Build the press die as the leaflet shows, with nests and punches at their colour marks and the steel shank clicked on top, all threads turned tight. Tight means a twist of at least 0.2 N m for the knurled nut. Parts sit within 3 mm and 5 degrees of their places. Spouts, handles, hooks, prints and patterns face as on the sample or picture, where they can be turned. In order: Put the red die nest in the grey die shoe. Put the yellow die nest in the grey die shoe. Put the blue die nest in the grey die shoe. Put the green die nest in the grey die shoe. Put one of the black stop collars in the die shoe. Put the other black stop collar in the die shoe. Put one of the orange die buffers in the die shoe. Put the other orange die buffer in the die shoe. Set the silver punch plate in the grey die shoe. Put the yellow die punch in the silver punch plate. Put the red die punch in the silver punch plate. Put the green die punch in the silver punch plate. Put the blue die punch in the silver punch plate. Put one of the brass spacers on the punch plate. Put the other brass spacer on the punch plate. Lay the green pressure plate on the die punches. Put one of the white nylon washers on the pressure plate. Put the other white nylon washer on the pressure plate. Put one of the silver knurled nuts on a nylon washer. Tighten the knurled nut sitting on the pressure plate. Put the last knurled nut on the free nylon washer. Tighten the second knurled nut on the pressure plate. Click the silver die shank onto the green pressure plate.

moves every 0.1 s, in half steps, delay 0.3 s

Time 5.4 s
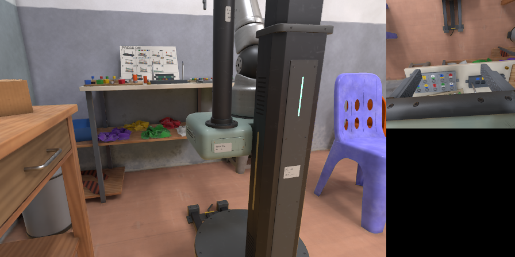C515 R531425552500600500403500476110e542413475

hold
B502500503
B508500512
B517500523
B526499534
B533498544
B540498554
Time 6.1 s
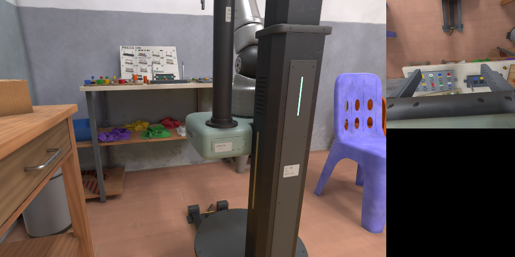C515 R525425555500600500404500472110e539412478

B546495562
B551491567
B554489571
B556486574
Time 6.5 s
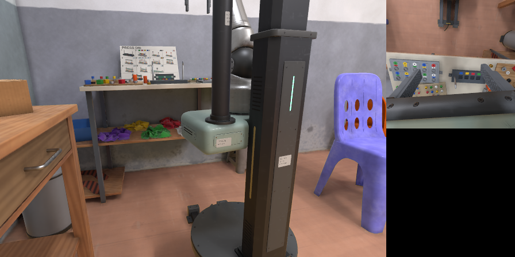C515 R500425566500600500410500457110e526412493

B556482576
B553479574
B550477572
B545475567
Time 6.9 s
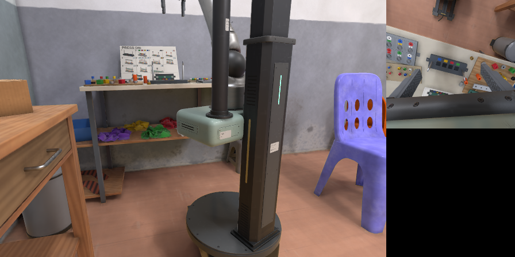C515 R467425577500600500422500438110e509413511

B539475561
B533478554
B527481546
B520484535
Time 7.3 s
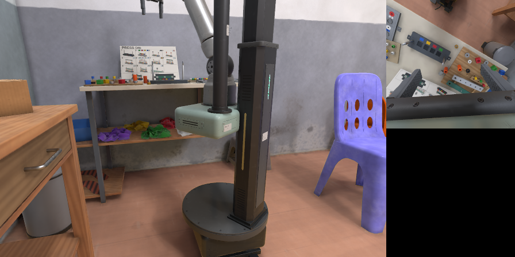C515 R440425582500600500437500423110e495413526

B513488524
B506494514
hold
hold
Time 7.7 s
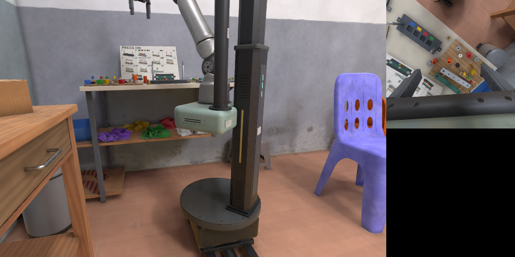C515 R426425582500600500446500416110e487413533

hold
hold
hold
R493506499500500500460
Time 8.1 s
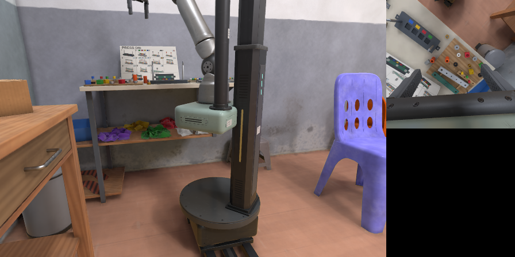C515 R426425581500600500447500415110e487412533

R482514496500500500460
R465528491500500500460
R452542486500498500466
R438556484
R430568482
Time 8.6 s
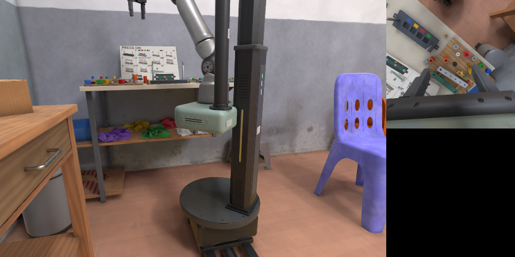C515 R422429580500600500447500415067e485413533

R432578481
R439586482500498500500
R447590485
R457596489
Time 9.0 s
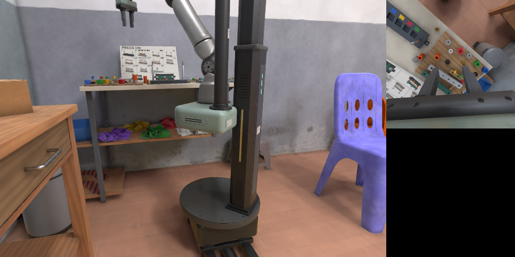C515 R407444576500600500448500415042e479416532

R469600492
R477602495501498501500
R486604497
R494604500
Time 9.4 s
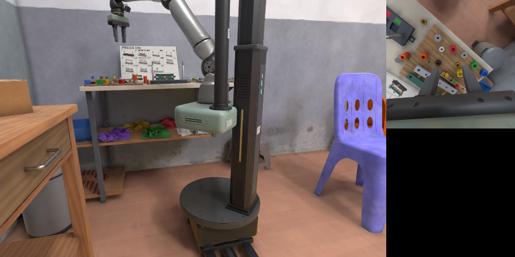C515 R397465573500600500448500414042e476418531

R499604499500498500500
R500602500
R500588500
R500572500
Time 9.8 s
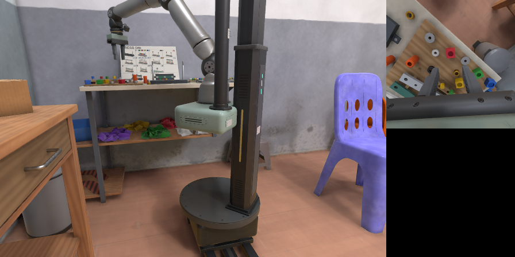C515 R395489573500600500449500414042e474419531

R500550500
R500530500
hold
R500502500
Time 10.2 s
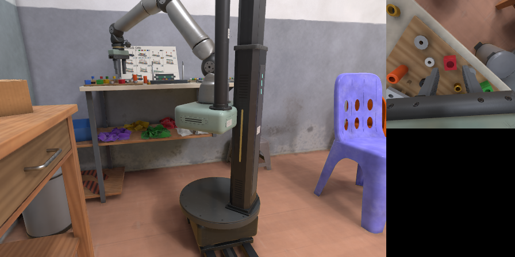C515 R395506573500600500450500414042e472421532

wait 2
R501504501
R501512501499498501500
R501522501
R500528500
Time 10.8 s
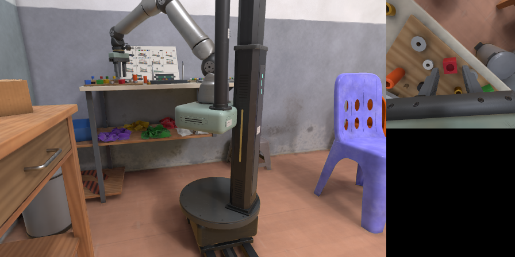C515 R395507573500600500450500414042e471421532

R499524499
R500514500
R500506500
hold
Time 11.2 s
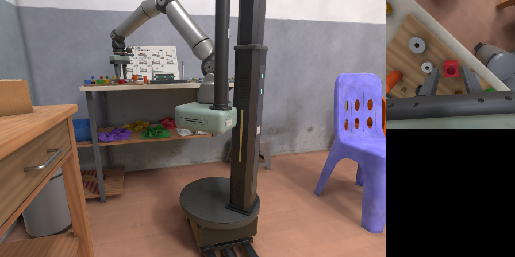C515 R395512573500600500450499413042e470422533

hold
R500500500500500500460
R500500500500500500460
R500500500500500500472
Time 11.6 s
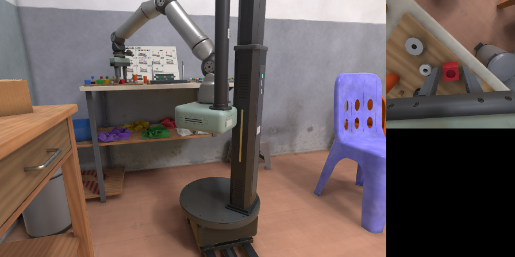C515 R395513573499600500450499413042e470423533

hold
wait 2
R500492500
R503480500500498500500
R518468498500492500500
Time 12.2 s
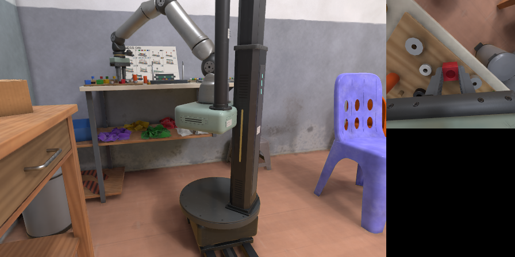C515 R395513573499600500450499413026e470423533

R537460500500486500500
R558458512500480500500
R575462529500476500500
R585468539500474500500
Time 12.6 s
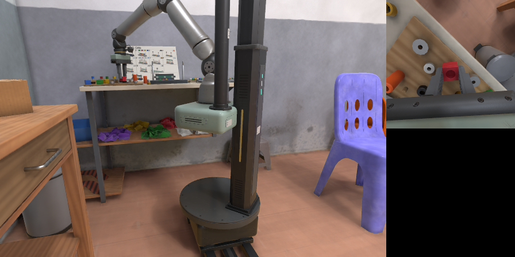C515 R400507573499600500456499410026e475419532

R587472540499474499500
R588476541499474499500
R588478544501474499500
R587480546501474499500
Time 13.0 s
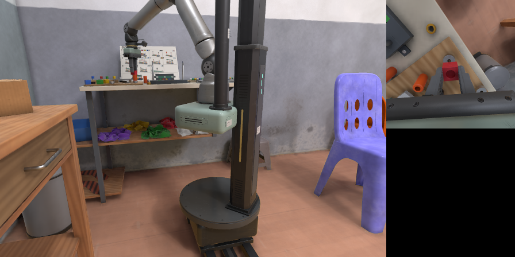C515 R418499581499600499474499403026e488412532

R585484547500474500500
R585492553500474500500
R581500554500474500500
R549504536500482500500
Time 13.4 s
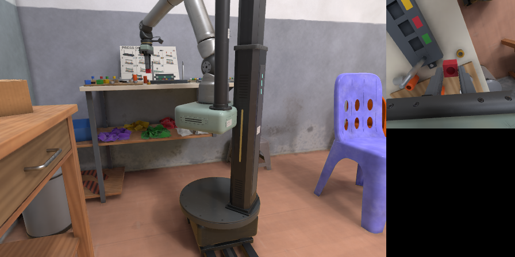C515 R437495591499600500494500400003e499408531

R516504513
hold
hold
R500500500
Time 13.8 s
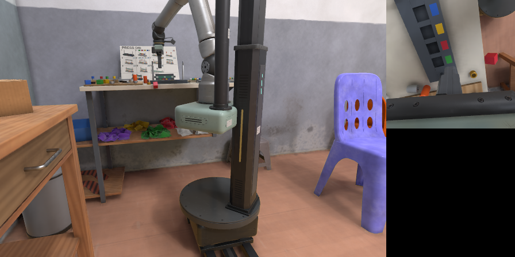C515 R449495598499600500507500400000e503407532

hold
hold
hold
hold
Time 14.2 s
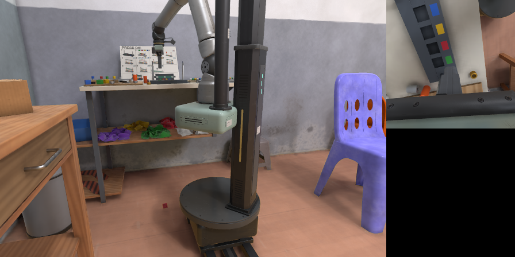C515 R449496598499600500507500400000e503407532

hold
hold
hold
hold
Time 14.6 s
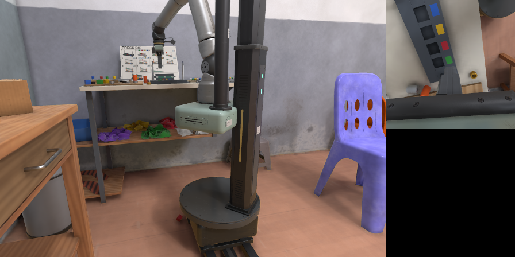C515 R449496598499600500507500400000e503407532

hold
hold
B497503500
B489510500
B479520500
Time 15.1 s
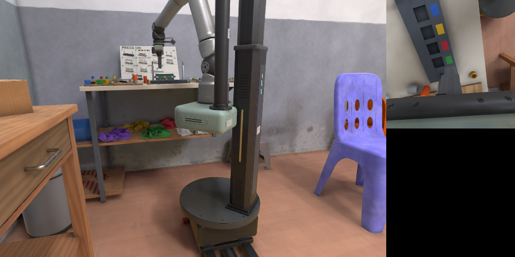C515 R449496598499600500507500400000e503407532

B471529500
B464535499
B460539499
B457542500
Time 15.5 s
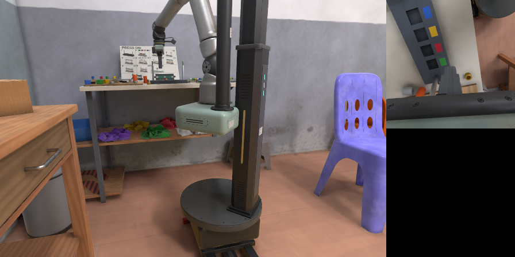C515 R451496590499600499507500400000e505407521

B457542500
B459539499
B463535499
B470530500
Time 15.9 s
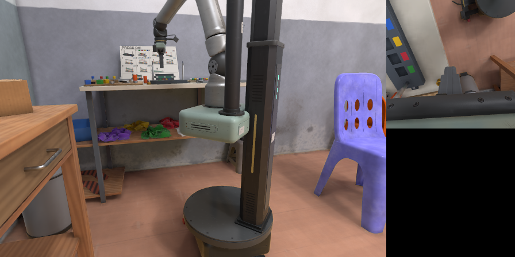C515 R457495565499600500507500400000e512407495

B477522500
B486513500
hold
hold
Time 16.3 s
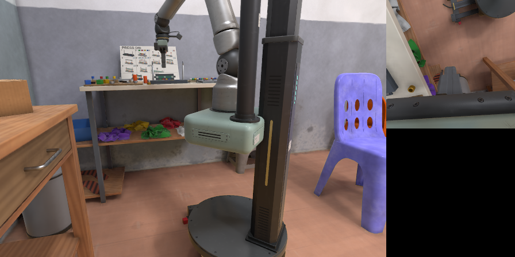C515 R462495544499600500507500400000e517407476

hold
hold
hold
hold
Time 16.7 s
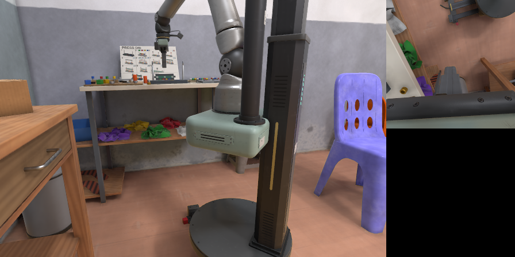C515 R463496542499600500507500400000e517407475

R500506500
R500516500e500514500
R500524500e501528499
R500532500e501536499
R500540500e500538500
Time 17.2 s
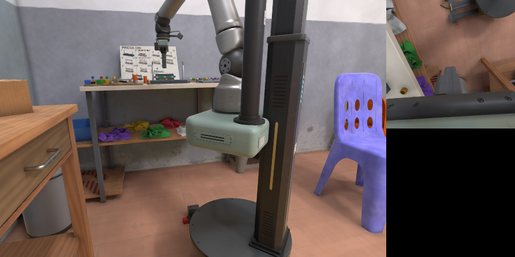C515 R463497542499600500507500400000e517408475

R500548500e499540501
R500548500e499540501
R500542500e499540501
R500540500e500540500
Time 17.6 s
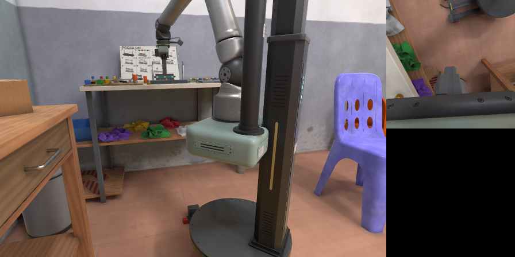C515 R463506542499600500507500400000e517417475

R500540500e500540500
R500540500e500540500
R500538500e500540500
R500538500e500540500
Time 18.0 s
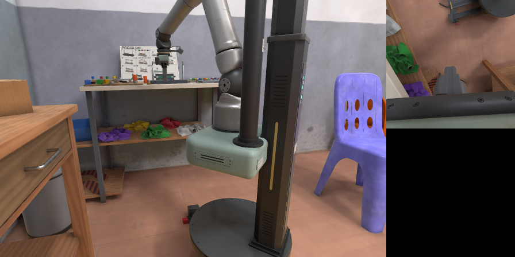C515 R463516542499600500507500400000e516426475

R500538500e501540499
R500540500e500540500
R500538500e500540500
R500540500e500540500
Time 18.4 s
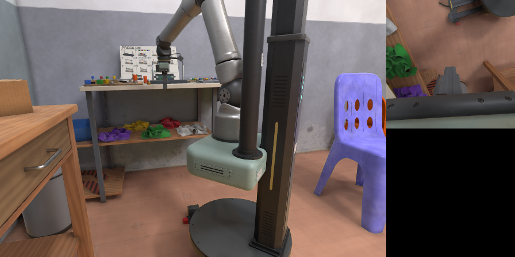C515 R463525542499600500507500400000e517435475

R500542500e500540500
R500542500e500540500
R500540500e500540500
R500538500e500540500
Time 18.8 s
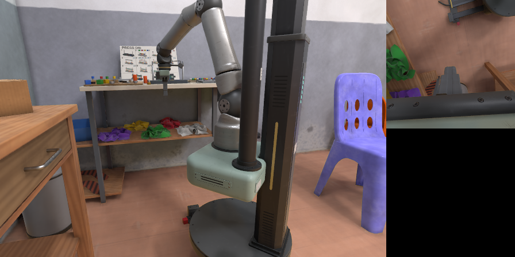C515 R463534542499600500507500400000e516444475

R500536500e501540499
R500540500e500540500
R500540500e500540500
R500540500e500540500
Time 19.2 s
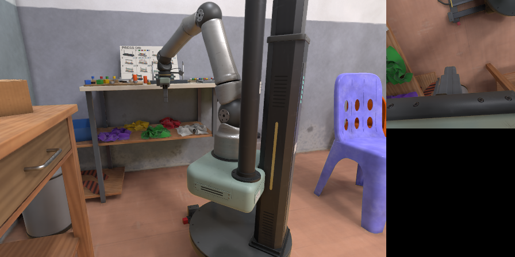C515 R463543542499600500507500400000e517453475

R500538500e500540500
R500534500e501538499
R500524500e503536497
R500516500e503524497
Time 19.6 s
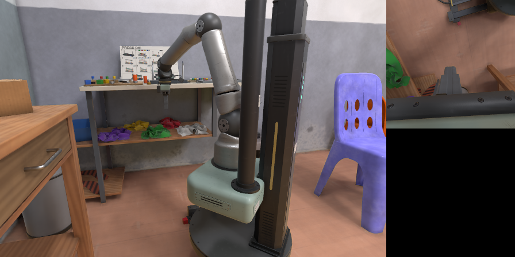C515 R463552542499600500507500400000e517462475

hold
hold
hold
hold
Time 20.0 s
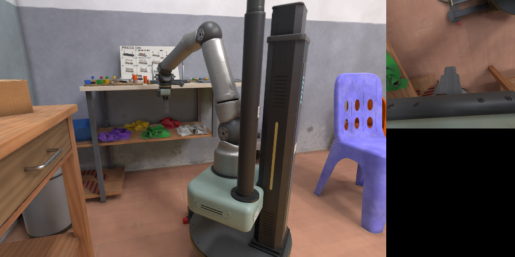C515 R463555542499600500507500400000e517467475

hold
R501510499500496500536
R503522497499492501500
R506538494496488501500
R510556493494482503500
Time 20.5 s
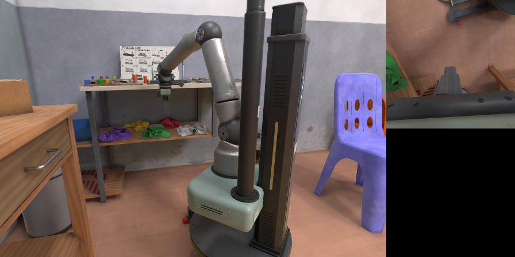C515 R463556541499600500508500400006e517467475

R513574490493474504500
R515586487492468506500
R517594486492466506500
R518594487492466506500
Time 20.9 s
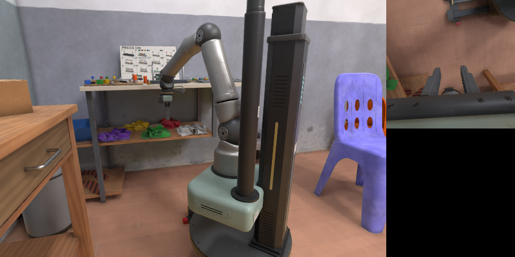C515 R465568540497600495522496403036e516468479

R517594486492466506500
R517596486492466506500
R517594486492466506500
R518594487492468506500
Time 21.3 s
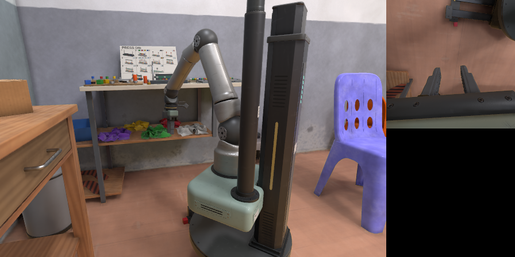C515 R469589537495599487548491412036e513473489

R518594487492468506500
R518594487492466506500
R520594486492466506500
R517594486492466506500
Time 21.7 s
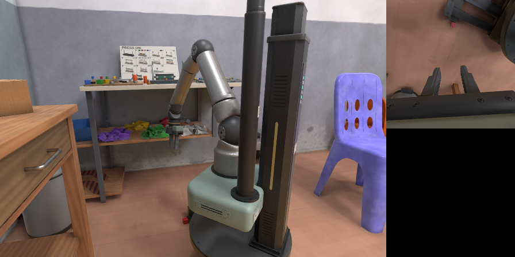C515 R473611534495598479569488428036e511482503

R517592486492466506500
R518594487492466506500
R518594487492466506500
R518594487492468506500e491580550
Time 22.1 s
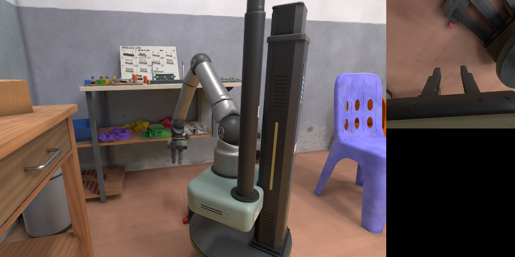C515 R477632530497596471586488450036e510496517

R518594487492468506500e491582544
R517594488492466506500e493586541
R515594490492466506500e491590535
R514594491492468506500e490592530
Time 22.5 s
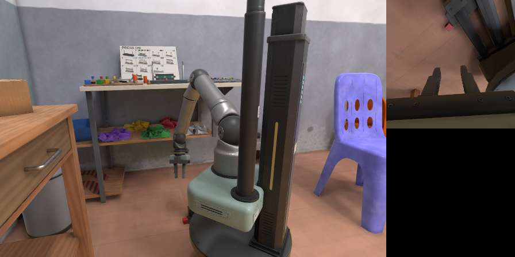C515 R481654527501594465596489475036e508515529

R513596493492466506500e490596524
R511596494493466507500e490598518
R507594496493468507500
R506592497493468504500
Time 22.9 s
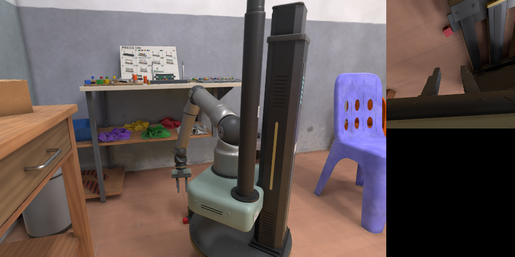C515 R484675525508591459600493502036e506536536

R504580499493472504500
R503562500496478504500
R501542501497484503500
R500526500499490501500
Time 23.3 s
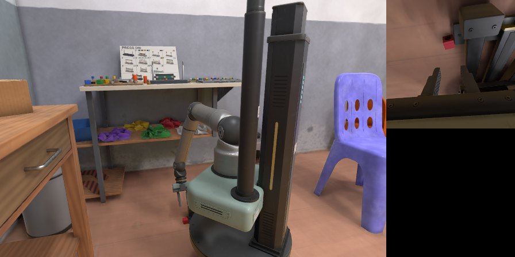C515 R485695524514589456596498526036e505558538

R500512500
hold
hold
hold
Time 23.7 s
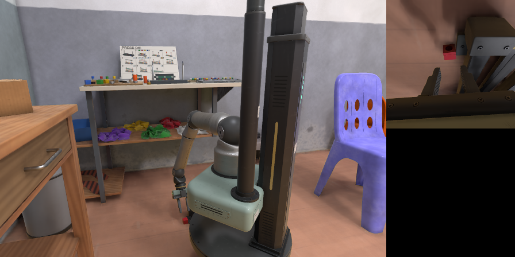C515 R486702524516588456594500534036e504565537

hold
hold
R499500501
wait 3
R499510501499496501496
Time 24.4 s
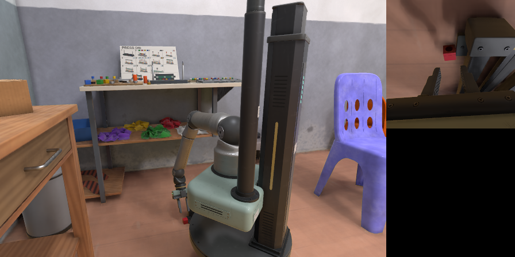C515 R486702525516588456594500534036e504565537

R499520501499494501500
R499528501
R499532501
R500536500
R500536500
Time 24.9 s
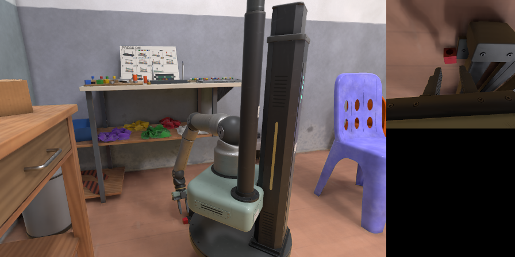C515 R485706525517588456593500536032e504569537

R500530500
R500522500
R500512500
hold
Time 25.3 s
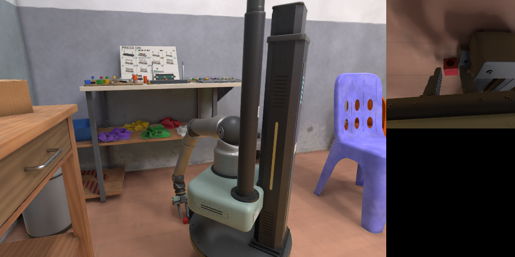C515 R485713525517588456593501536032e504577535

hold
R500500500500500500468
hold
hold
hold
